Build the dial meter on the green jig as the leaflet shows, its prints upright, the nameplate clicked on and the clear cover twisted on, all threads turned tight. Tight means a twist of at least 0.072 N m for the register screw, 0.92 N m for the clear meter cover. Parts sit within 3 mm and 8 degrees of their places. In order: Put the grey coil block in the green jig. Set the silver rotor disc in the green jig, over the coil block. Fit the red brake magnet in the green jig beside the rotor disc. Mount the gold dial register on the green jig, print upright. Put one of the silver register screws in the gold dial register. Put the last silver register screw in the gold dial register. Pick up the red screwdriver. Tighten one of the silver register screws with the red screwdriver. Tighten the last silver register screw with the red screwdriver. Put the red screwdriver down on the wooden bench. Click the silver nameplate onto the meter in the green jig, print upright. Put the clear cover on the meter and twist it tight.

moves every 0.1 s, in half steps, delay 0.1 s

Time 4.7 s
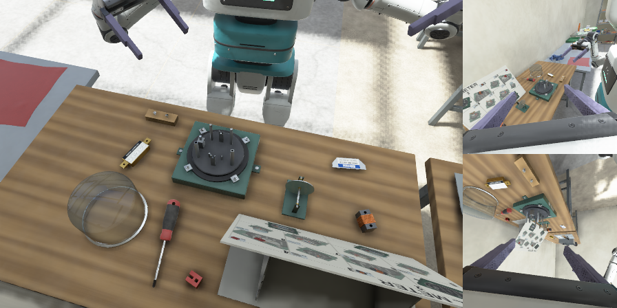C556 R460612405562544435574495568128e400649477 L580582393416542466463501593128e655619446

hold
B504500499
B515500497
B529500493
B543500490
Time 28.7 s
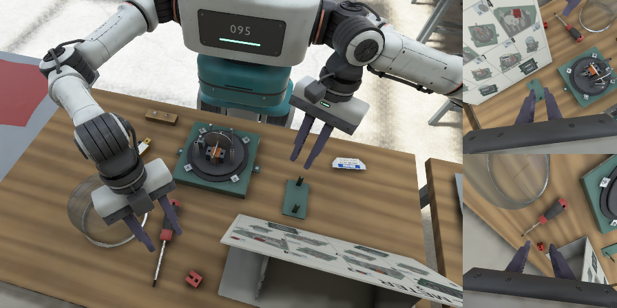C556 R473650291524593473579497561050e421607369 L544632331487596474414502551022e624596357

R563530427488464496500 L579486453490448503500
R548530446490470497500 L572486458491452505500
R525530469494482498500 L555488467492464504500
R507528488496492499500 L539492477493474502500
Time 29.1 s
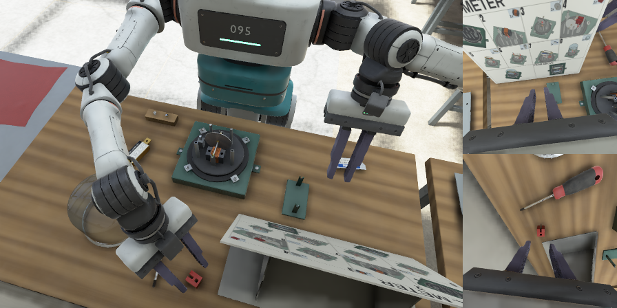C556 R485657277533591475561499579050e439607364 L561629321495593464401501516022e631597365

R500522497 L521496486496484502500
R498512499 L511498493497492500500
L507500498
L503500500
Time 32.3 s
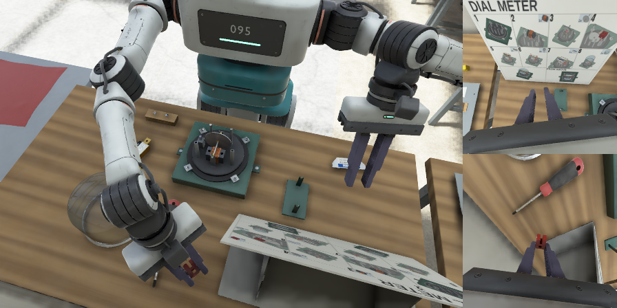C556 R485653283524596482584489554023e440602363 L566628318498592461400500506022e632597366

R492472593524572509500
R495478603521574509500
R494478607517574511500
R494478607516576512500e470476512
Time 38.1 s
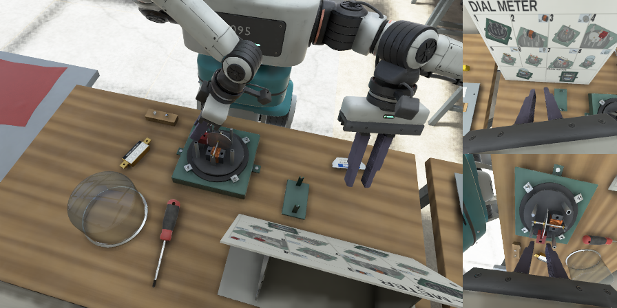C556 R480644365462592509489505401030e445545390 L565628318498592461400500506022e632596366

R487448497516428477500
R467472497515424478500
R451492497512424479540
R438506497509424479540
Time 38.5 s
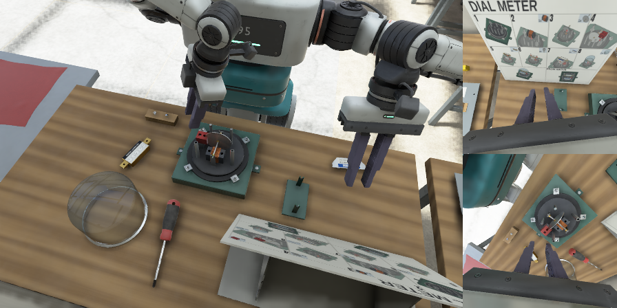C556 R475635365476597502543513410030e423549394 L565628318498592461400500506022e632596366

R433514498506424479540
R432518499504422482540
R432516499500422484540
R430516498497422485540e408568568
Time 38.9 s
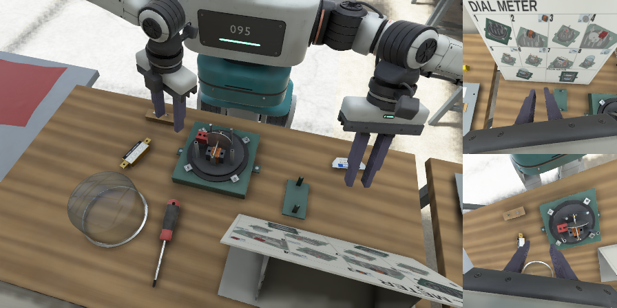C556 R461638364492600496586505450070e398563404 L565628318498592461400500506022e632596366

R430516498494422485540
R431516497490422487540
R433516498487422490520
R438518497485422490500
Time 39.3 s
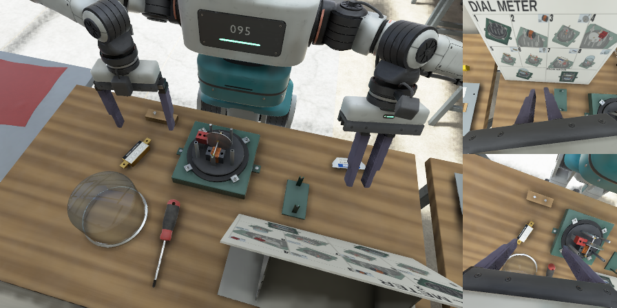C556 R445642364507599490600493506128e382580421 L565628318498592461400500506022e632596366

R446526498482422491500
R464542497478422493500
R481554498477424494500
R494556498478434495500
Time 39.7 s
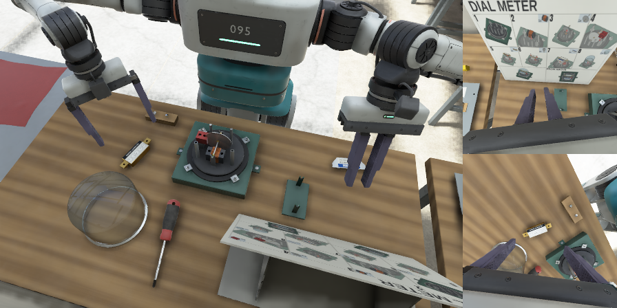C556 R436649363522596484579492561128e376594435 L565628318498592461400500506022e632596366

R501552498480446497500
R503542500485464496500
R503530500491482498500
R501518498
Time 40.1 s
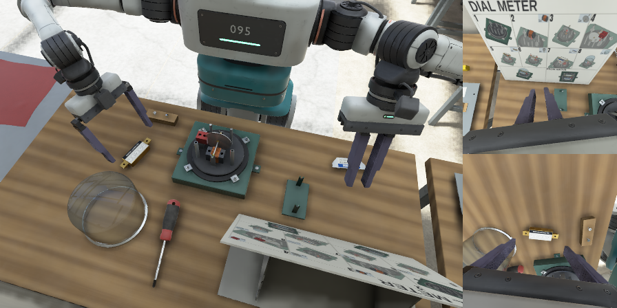C556 R435660363531593481553499585128e376599440 L565628318498592461400500506022e632596366

R500512500
hold
R500502500
hold
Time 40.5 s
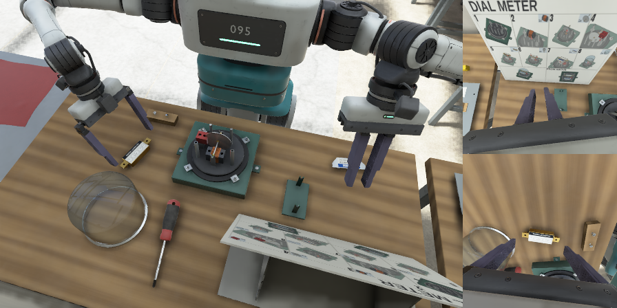C556 R436662363531593481552500585128e376599440 L565628318498592461400500506022e632596366

hold
hold
R499518502
R499536502e502500497
R499542502
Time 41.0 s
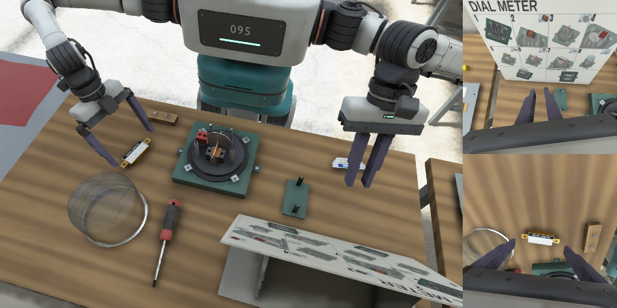C556 R436666363531593481552500585128e376599440 L565628318498592461400500506022e632596366

R500536500
R500526500
R500514500
hold
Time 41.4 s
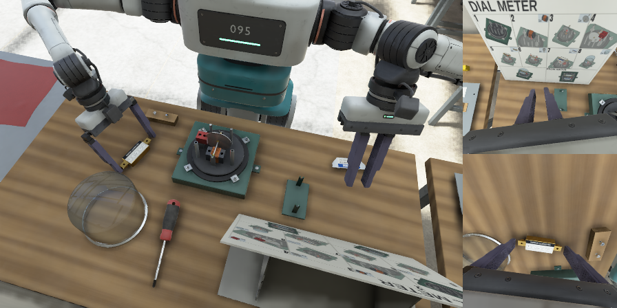C556 R436671363531593481552500585128e376600440 L565628318498592461400500506022e632596366

hold
R500500500500502500460
R500500500500500500460
R500500500500500500460
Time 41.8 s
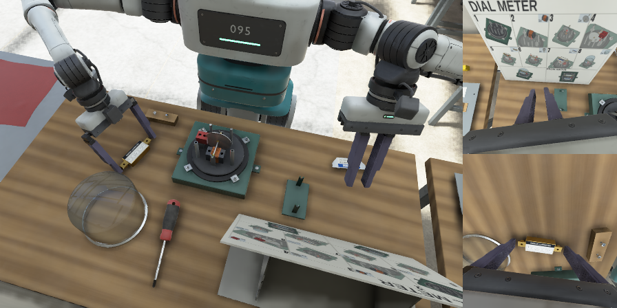C556 R435672363531593481553500585128e376600440 L565628318498592461400500506022e632596366

hold
R500500500500500500460
R500500500500500500490
R500500500500500500490
R500500500500500500490
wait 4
R500480500502502501500
R500454500502506501500
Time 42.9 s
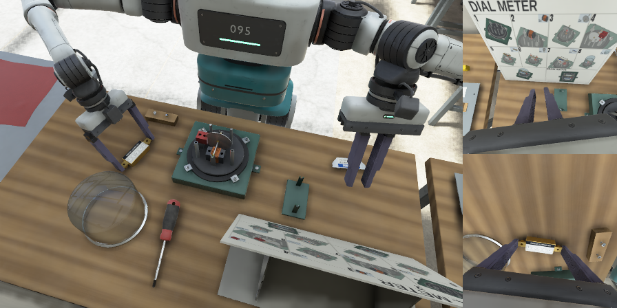C556 R435671363531593481553500585114e376600440 L565628318498592461400500506022e632596366

R498418499503520502500
R501392498505534504500
R519382495506544505500e504452472
R540390491505548504500
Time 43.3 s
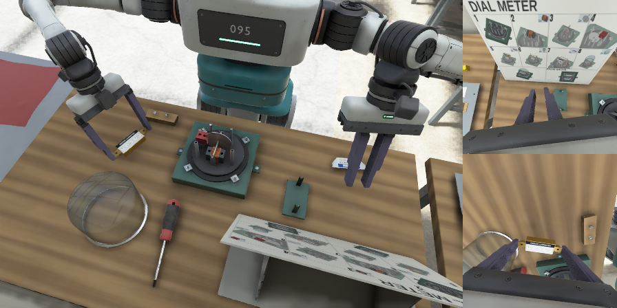C556 R436652363525594478568499573114e376594438 L565628318498592461400500506022e632596366

R572414486503550502500
R601440483503548502500
R614458478502546501500e561398390
R618464476498544499500e584396398
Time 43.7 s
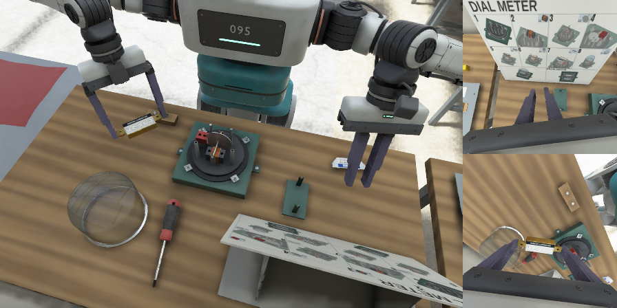C556 R453635360513596473590500544114e385574417 L565628318498592461400500506022e632596366

R619466479497544500500
R620468480496544499500
R620476478494546498500
R610494480494548498500
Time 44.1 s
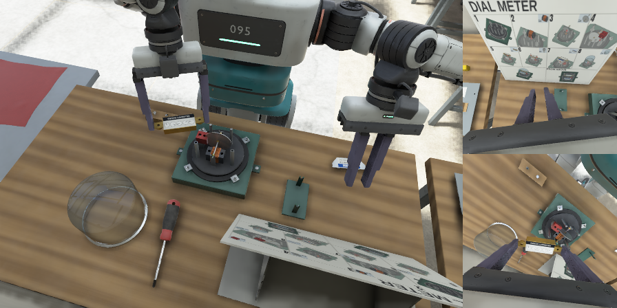C556 R479628355502595469599502512114e411554398 L565628318498592461400500506022e632596366

R572536486492546497500e608460461
R531570494492540497500
R504568498495526496500
R498550499497514498500
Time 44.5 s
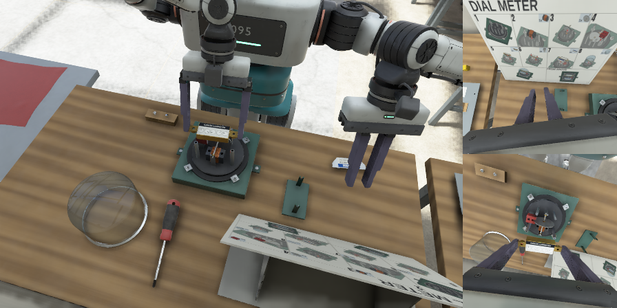C556 R492637353492593465598501480114e428549390 L565628318498592461400500506022e632596366

R498528499498506499500
R500514500
R500506500
hold
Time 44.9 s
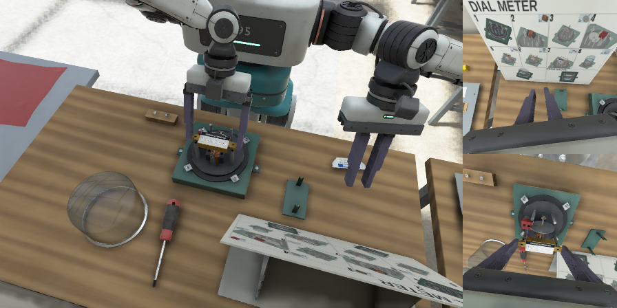C556 R492643352491593465597500476114e430550389 L565628318498592461400500506022e632596366

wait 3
R500500500
R498502499500502500500
R498506499
R498508499
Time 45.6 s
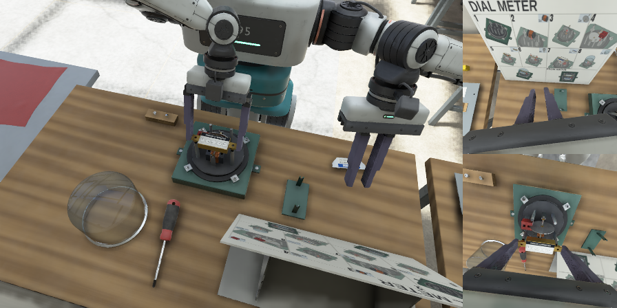C556 R492643352491593465597500475114e430550389 L565628318498592461400500506022e632596366

R500510500
R500510500
R500510500
R500508500
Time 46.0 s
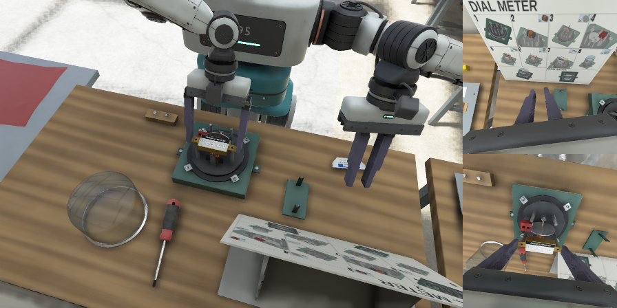C556 R492645352491593465597500475114e430551388 L565628318498592461400500506022e632596366

R500508500
R500510500
R500508500
hold
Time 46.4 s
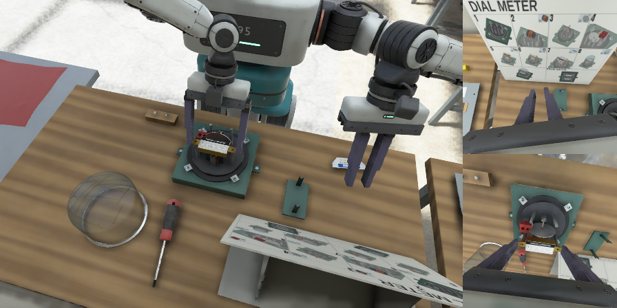C556 R492647352491593465597500475114e431552387 L565628318498592461400500506022e632596366

hold
R500500500
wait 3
R500500500500500500510
R500500500500500500508
hold
hold
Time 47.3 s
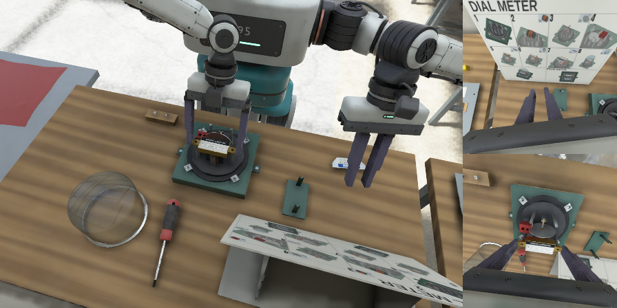C556 R491647352491593465597500475119e431552387 L565628318498592461400500506022e632596366

hold
hold
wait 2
R500484500
R498464503504500498500
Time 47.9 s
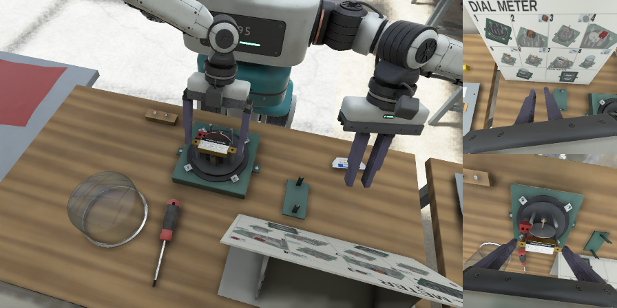C556 R492646352491593465597500475122e430551387 L565628318498592461400500506022e632596366

R485444519517500495500
R470436538528500494500
R447466563533500493500
R427502582535500492460
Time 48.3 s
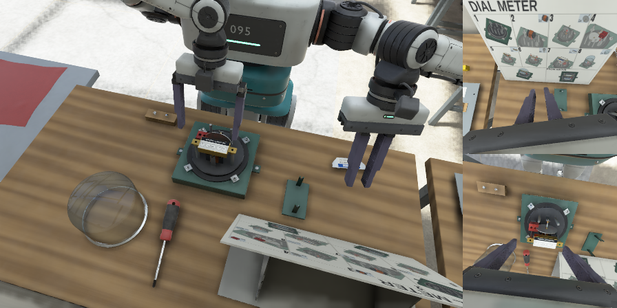C556 R485635360495598481597500476122e418553393 L565628318498592461400500506022e632596366

R415522594532500492460
R414524595532500492460
R414522595533500493500e412552563
R415524594535500495460e421556567
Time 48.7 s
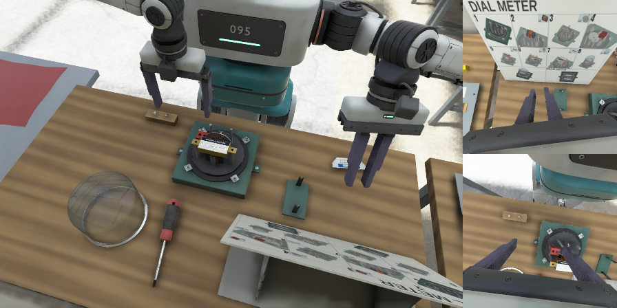C556 R467639380502600505597499476099e396564405 L565628318498592461400500506022e632596366

R422538589535500495460e432566561
R433554577536500493460e444570548
R460568550532500495460e469556514
R484574523525500497476e492540481
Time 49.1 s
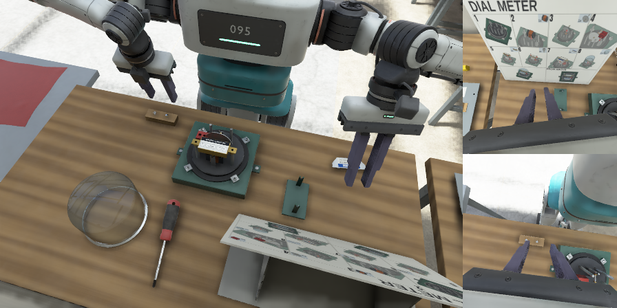C556 R453650396508595529597499476036e384578415 L565628318498592461400500506022e632596366

R498562506517500498500
R500542503
R499522502
R500512500
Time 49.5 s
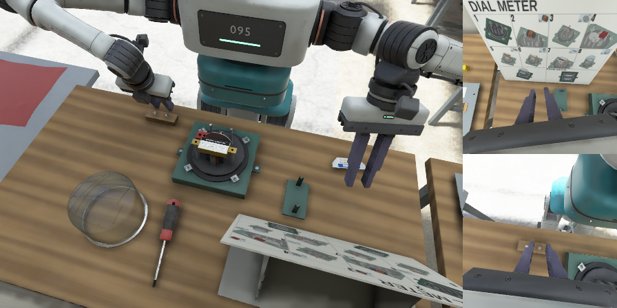C556 R453660397509593536597500476030e384583411 L565628318498592461400500506022e632596366

hold
hold
R498500499500500500500
hold
R500500500
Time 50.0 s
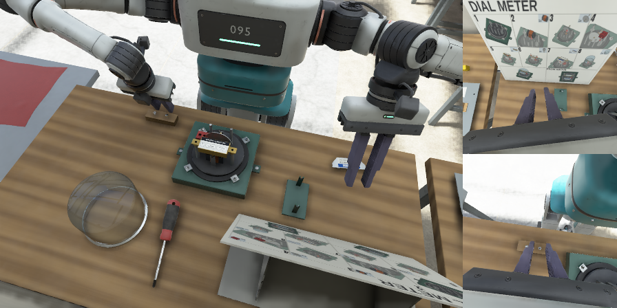C556 R453661397509593536597500476030e384583411 L565628318498592461400500506022e632596366

hold
hold
R503512500
R503524500
R503526500
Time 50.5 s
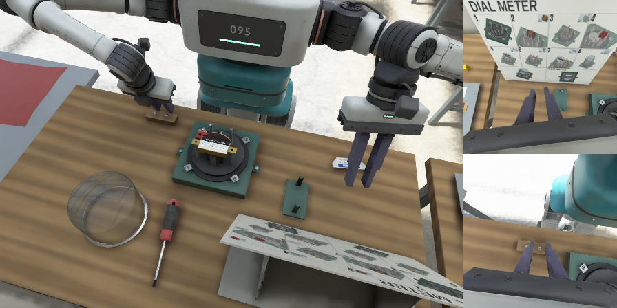C556 R453663397509593536597500476030e385584410 L565628318498592461400500506022e632596366

R503522500
R501516498
R500510500
hold
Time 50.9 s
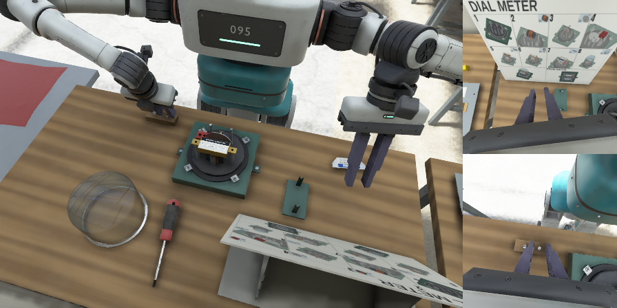C556 R454667397509593536597500476030e385585408 L565628318498592461400500506022e632596366

hold
R500500500500500500470
hold
hold
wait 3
